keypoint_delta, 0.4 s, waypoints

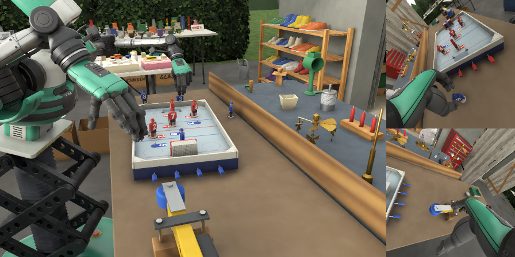R -160 241 580, 0 100 0, 94 1 -35, 96, tips 15 -12 123, 21 106 124, 4 106 125, -13 107 122, -28 104 102. L -73 393 1351, 0 100 1, -36 -1 93, 28, tips 15 -25 124, 24 -69 125, 6 -68 125, -10 -41 66, -21 -39 59. Base. Camera 468, -1 39 92, 100 3 0

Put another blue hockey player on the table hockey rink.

R500500500 L500527500503499493498499507t500497500i500504500m500505500r500500500l500501499 B500500500
